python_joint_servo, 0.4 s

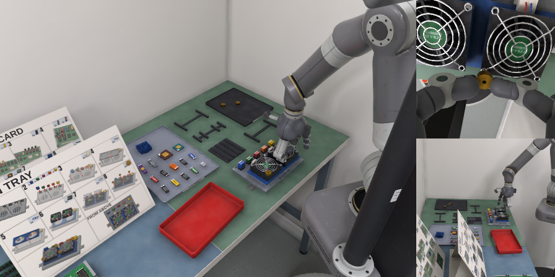R joints -65 9 -52 137 0 44 47, 398 90 87, 0 0 -100, 58 -82 0, 11, tips 0 -19 158, 30 95 176, 0 15 160, -30 95 177. Torso joints 736. Base. Camera -386 576 885, 75 -19 -63, -27 -96 -3
arm.servo_j([-1.131, 0.164, -0.910, 2.385, 0.006, 0.772, 0.817])
arm.gripper.move(0.011)
arm.move_thumb(0.000, -0.019, 0.158)
arm.move_index(0.030, 0.095, 0.176)
arm.move_middle(0.000, 0.015, 0.160)
arm.move_ring(-0.030, 0.095, 0.177)
torso.move(0.736)
base.move(0.000, 0.000, 0.000)

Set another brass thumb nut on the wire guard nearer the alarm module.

arm.servo_j([-1.112, 0.186, -0.895, 2.391, 0.047, 0.749, 0.791])
arm.gripper.move(0.000)
arm.move_thumb(0.000, -0.014, 0.156)
arm.move_middle(0.000, 0.007, 0.156)
arm.move_ring(-0.030, 0.096, 0.176)
